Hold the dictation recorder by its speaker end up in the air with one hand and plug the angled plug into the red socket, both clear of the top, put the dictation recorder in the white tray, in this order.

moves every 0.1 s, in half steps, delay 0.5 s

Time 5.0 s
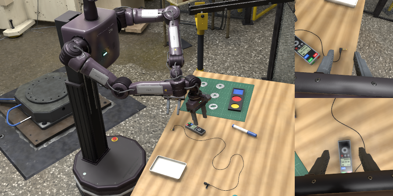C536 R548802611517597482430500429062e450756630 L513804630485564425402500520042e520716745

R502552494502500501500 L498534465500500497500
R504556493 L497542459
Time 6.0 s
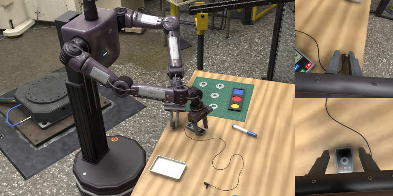C536 R549819609516597483430500429062e452753630 L513817620485564425402500519018e518725733

hold
hold
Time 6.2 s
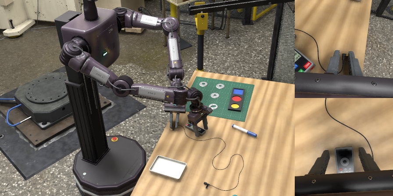C536 R549820609517597483430500429062e452753630 L513818619485564425402500519018e517727733

R495496503
L497498500
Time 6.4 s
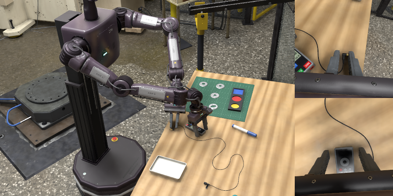C536 R549821609517597483430500429062e452753630 L513819620486564425402500519018e517727733

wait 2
R493498502500500500460
R493498502500500500460 L499504502500498500500
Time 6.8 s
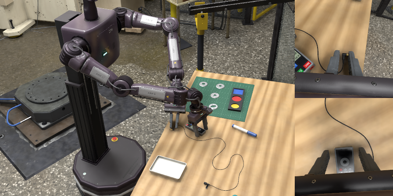C536 R549821610517597483430500429062e452753630 L513819620486564425402500519018e517727733

R496498502500500500460 L497510503
L499508502500498500500
R496496502 L499502502
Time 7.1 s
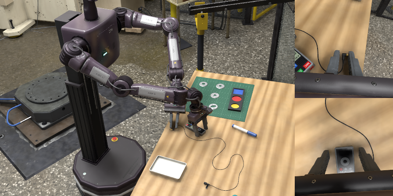C536 R549820610517597483430500429062e452753630 L513819619486564425402500519018e517727733

R494496501501500498460
R494498501501500498460 L499502502500500500482
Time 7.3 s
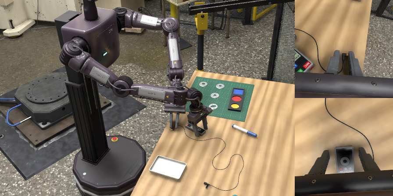C536 R549821610517597483430500429062e452754630 L513819619486564425402500519018e517727733

hold
hold
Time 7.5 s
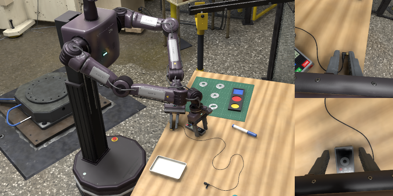C536 R549821610516597483430500429061e452753630 L513820620486564425402500518018e517728732

hold
hold
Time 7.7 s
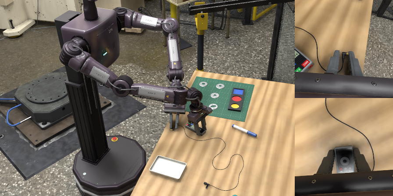C536 R549820610517597483430500429040e452753630 L513820620486564424402500518018e517728732

hold
hold
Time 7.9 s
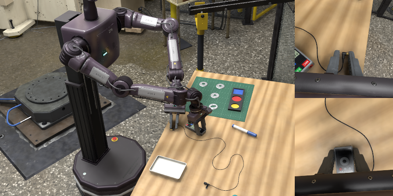C536 R549820610517597484430500429037e452754630 L513820620486564424402500518018e517728733

hold
hold
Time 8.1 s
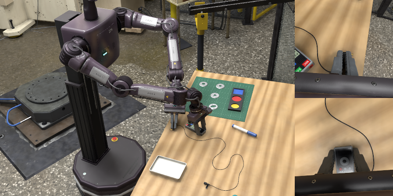C536 R549820610517597484430500429037e452754630 L513820620486564424402500518005e517728733

R497498500
R497500500
R497500500
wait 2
R497484500 L500488500
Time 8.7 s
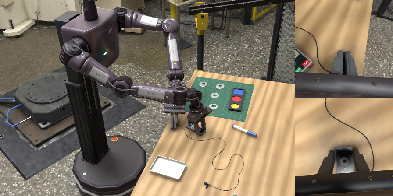C536 R549820610517597484430500429037e452754630 L513820620486564424402500518005e517728733

R496466499 L502474501501498498500
R494446498500504500500 L504456508498494499500
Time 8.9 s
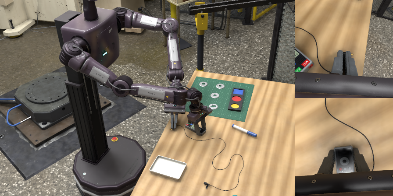C536 R549820610517597484430500429037e452753630 L513820620486564424402500518005e517728733

R491436498500510500500 L509446520496488499500
R484436492501526498500 L522448539493480496500
R477448481503544497500 L534454551492472494500e510474557
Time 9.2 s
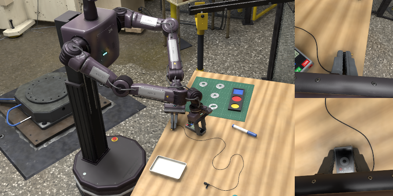C536 R549820610517597484430500429037e452753630 L513820620486564424402500518005e517728733

R475464477503550497500 L539456550491466495500
R476472475503552497500 L543458543489462494500
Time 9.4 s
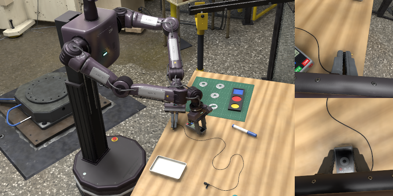C536 R549818610517597484430500429037e451754629 L513818620487564424402500517005e518726733

R475478474503552497500 L545462527488460493500
R475482474503552497500 L546468509488458493500
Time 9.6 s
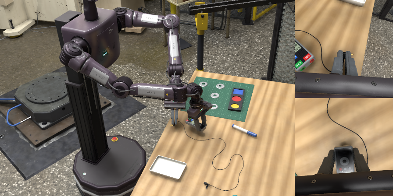C536 R549810609517597483427500431037e451754629 L515812622491563423401501513005e519723738

R476480473503552497500 L546474494488456493500
R476480473503552497500 L545476483488456493500
